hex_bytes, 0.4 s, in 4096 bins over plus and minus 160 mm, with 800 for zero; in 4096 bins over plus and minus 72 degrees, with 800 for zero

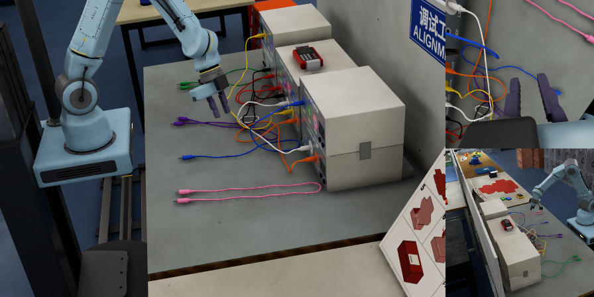R -78 725 1431, 25 92 -30, -78 1 -62, 24. Base. Camera 889, -6 51 86, 99 11 0

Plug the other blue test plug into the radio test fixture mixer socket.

6579AB86B63C804BF3A96800800800
